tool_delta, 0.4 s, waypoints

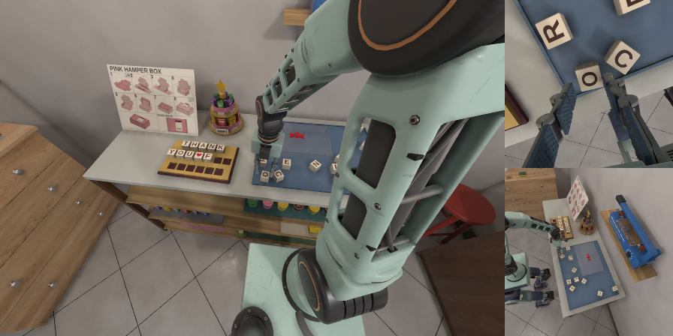R 49 538 381, 0 100 0, 96 0 -27, 40. Base. Camera 1431, 0 81 59, 100 0 0

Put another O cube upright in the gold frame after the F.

R498500528500500501500 B500500500
